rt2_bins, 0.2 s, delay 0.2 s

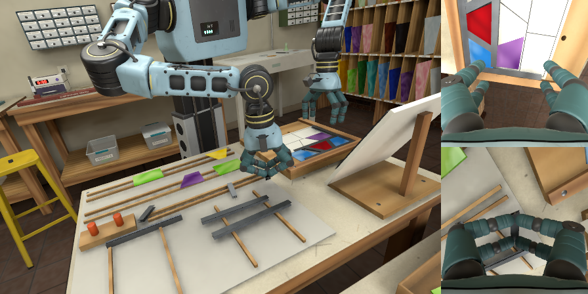R 480 -190 887, 3 6 -100, 71 70 7, 0, tips 19 -8 108, 19 9 109, -19 8 109, -19 -8 108. L 436 118 929, 4 -13 -99, -99 12 -5, 84, tips 19 50 131, 19 -50 131, -19 -51 131, -19 51 131. Base. Camera 818 -554 1211, -74 52 -43, 62 77 -13

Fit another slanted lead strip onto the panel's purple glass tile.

0 114 147 139 175 106 146 255 128 128 128 128 128 128 128 128 128 128 128 128 121 114 134 103 164 156 163 128 121 121 128 136 121 128 137 120 128 119 119 128 128 128
